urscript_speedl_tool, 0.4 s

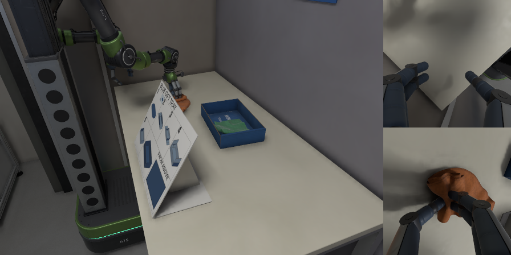R -106 602 1290, 27 88 -39, 49 -47 -73, 4, tips 0 -12 145, 12 10 148, -12 10 148. L -403 512 1370, 34 93 15, -59 34 -74, 66, tips 0 42 146, 12 -41 146, -12 -41 147. Base. Camera 625, -2 53 85, 100 4 0

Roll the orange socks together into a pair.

speedl(in_tool([0.024, -0.039, -0.037, 0.13, -0.01, 0.00]), a=5) # right
rq_move(255) # right
set_thumb([0.000, 0.000, 0.000]) # right
set_index([0.000, 0.000, 0.000]) # right
set_middle([0.000, 0.000, 0.000]) # right
speedl(in_tool([0.000, 0.000, 0.000, 0.00, 0.00, 0.00]), a=5) # left
rq_move(120) # left
set_thumb([0.000, 0.000, 0.000]) # left
set_index([0.000, 0.000, 0.000]) # left
set_middle([0.000, 0.000, 0.000]) # left
set_base([0.000, 0.000, 0.000])
